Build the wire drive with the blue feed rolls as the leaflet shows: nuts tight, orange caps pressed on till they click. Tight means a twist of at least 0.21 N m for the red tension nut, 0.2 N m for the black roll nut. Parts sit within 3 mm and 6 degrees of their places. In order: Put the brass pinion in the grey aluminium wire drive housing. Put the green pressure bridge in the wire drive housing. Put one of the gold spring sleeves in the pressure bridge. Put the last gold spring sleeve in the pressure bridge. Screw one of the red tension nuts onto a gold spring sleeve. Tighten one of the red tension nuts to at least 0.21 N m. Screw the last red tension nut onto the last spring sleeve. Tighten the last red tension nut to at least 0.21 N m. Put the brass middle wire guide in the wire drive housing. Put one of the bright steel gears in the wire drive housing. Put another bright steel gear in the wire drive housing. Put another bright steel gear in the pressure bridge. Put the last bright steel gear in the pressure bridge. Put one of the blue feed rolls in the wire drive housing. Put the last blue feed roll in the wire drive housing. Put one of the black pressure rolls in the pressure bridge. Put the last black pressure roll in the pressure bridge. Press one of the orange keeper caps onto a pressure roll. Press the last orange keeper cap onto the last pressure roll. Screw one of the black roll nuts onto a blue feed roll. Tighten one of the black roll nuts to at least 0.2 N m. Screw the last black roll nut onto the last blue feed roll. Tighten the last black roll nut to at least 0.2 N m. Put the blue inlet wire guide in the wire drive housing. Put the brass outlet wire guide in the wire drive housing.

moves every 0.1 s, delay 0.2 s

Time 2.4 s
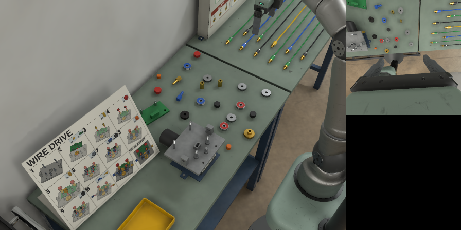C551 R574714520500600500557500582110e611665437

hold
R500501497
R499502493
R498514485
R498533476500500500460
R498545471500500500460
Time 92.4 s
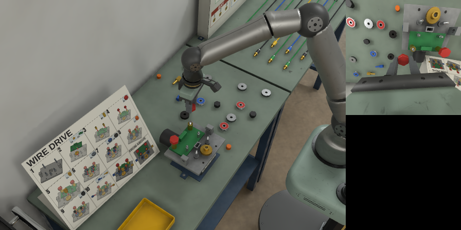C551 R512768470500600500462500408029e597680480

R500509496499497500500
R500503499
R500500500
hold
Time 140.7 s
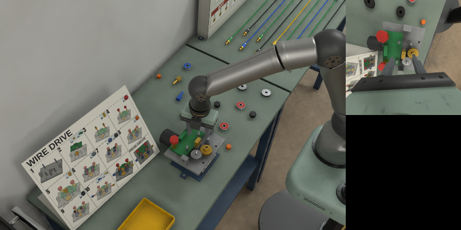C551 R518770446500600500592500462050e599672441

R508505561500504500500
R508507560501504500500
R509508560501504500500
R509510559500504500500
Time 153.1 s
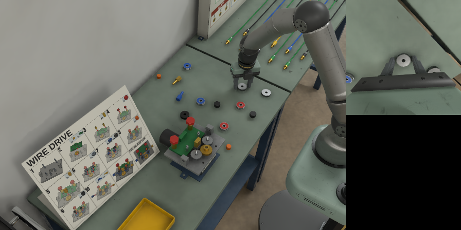C551 R570809535500600500599500516049e599681485

R500500499500500500464
R500500500
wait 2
R499490499
R498479496500499500500
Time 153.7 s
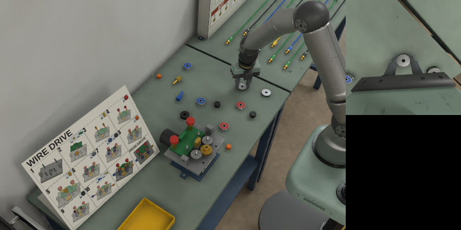C551 R570809535500600500599500516036e599681485

R491471485500495500500
R482468472500491499500
R476468463500488499500
R474472458500487500500
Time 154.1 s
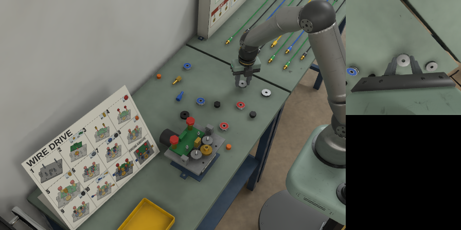C551 R568801532500600500598500519036e602677479

R472475456499486500500
R471477454499486500500
R471479454500486500500
R472480454500485500500
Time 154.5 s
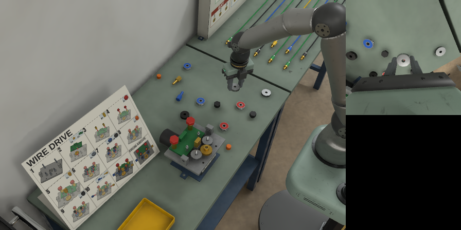C551 R556788514500600500592500538036e607671467

R471482454500485500500
R471483454499486500500
R470484453499486500500
R470485453500485500500
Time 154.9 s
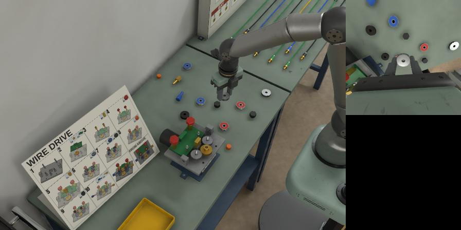C551 R543779493500600501581499558036e609668459

R470487453500485500500
R470488452500485500500
R470489452499485500500
R470491452499485501500
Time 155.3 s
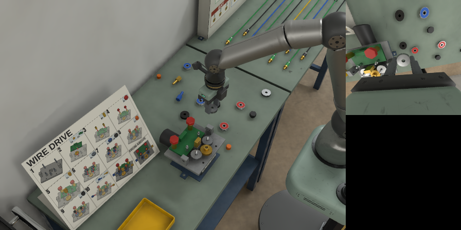C551 R530773472501600500566499575036e606669454

R470495452500485501500
R471498453500486500500e477511485
R476507462500489500500
R483514474500492501500
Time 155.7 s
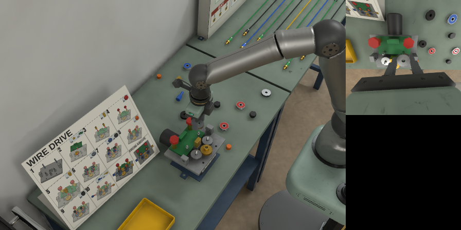C551 R516769451500600500547500588036e598672450

R492518487500495501500
R498519496
R500512500499500500500
hold
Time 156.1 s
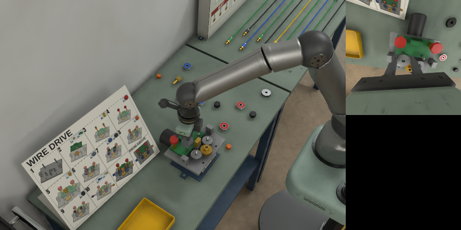C551 R508774439500600501535500594036e590677445

hold
hold
hold
R500500500
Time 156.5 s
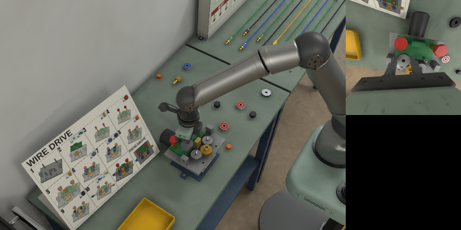C551 R508777439500600500535500594036e589677446

R500501500
R499503500
R500504500
R500504500
R500505500
R500505500
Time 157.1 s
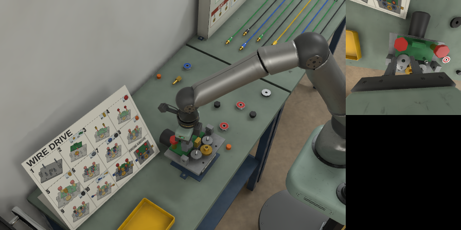C551 R508778439500600500535500594036e588678446

R500505500
R500504500
R500505500
R500505500
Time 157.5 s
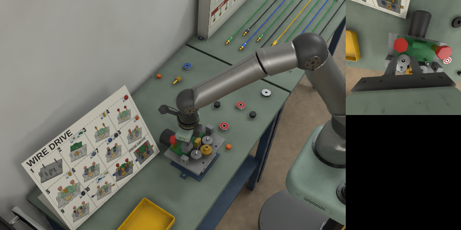C551 R508780439500600500535500594036e587678446

R500505500
R500505500
R500504500
R500504500
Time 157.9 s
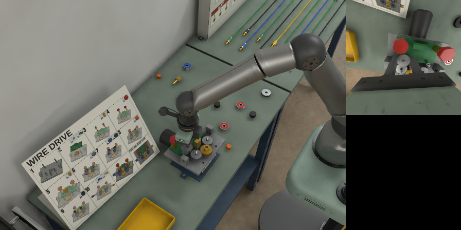C551 R508783439500600500535500594036e586679446

R500505500
R500505500
R500504500
hold
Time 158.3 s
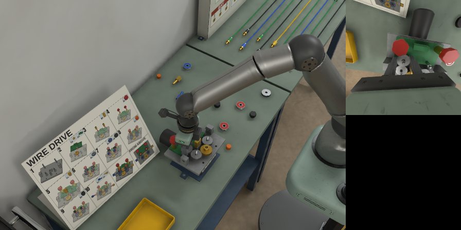C551 R508785439500600500535500594036e585680446

hold
R500501500500500500510
R500500500500500500505
hold
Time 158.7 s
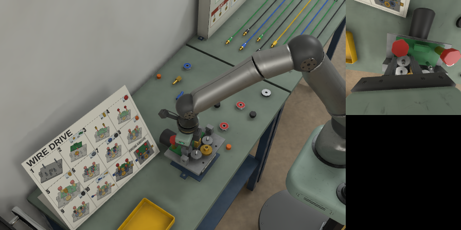C551 R508786439500600500535500594036e585680446

hold
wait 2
R500487500
R500474500
R501465501
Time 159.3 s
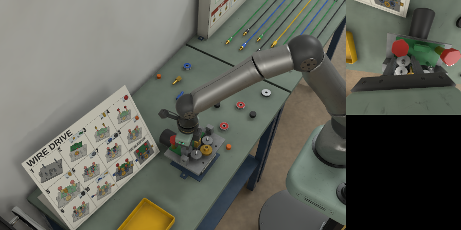C551 R508786439500600500535500594041e585680446

R503464503500500500508
R513473514500501500500
R525486526500503499500
R535497537500504499500
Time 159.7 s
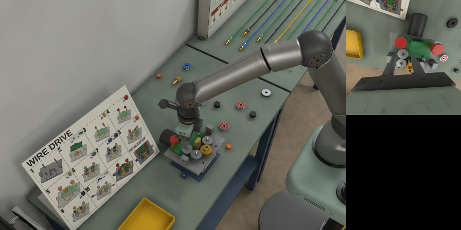C551 R509772439500600500535500594050e591676446

R542503543500503500500
R545506546500504500500
R545509546500504500500
R544511545500504499500
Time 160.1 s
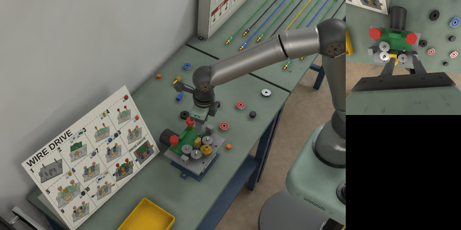C551 R523769454500600500539500592049e604669450

R544512546501504499500
R543513545501504500500
R543514545500504500500
R543515545500504499500
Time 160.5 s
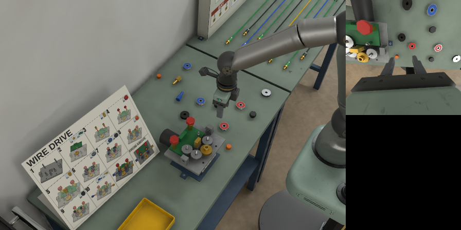C551 R543774475500600500545500589049e616665454

R543516545500504499500
R543517544500504500500
R543518544501504500500
R543520544501504499500
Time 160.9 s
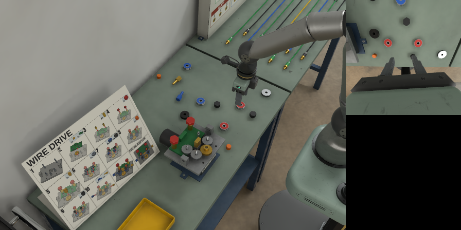C551 R563780494500600500550500586049e622664457

R542522544500503499500
R540525542500503500500
R536526537501503500500
R525524525501503500500
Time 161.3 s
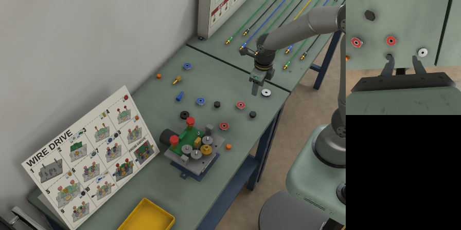C551 R582789514500600499555500583049e621665465

R512519513
R504511505
hold
hold
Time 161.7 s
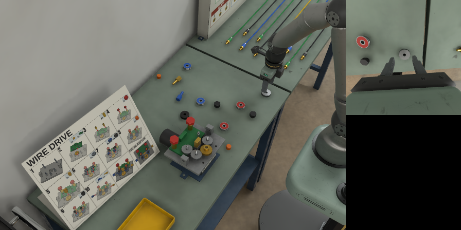C551 R594800525500600500558500581049e617669476

hold
R500511500
R500521499
R500520500
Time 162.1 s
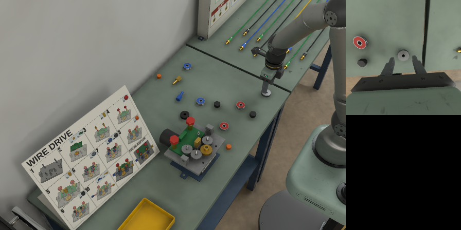C551 R594801526500600500558500581049e617670476

R501513500
R500507499
hold
hold
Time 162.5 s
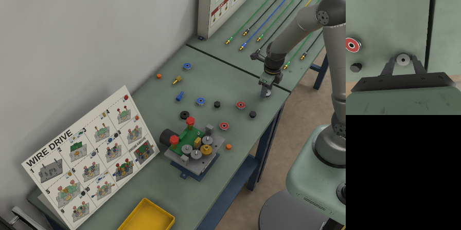C551 R594808525500600500558500581049e613673482

R500499500500500500460
R500500500500500500460
R500500501500500500462
hold
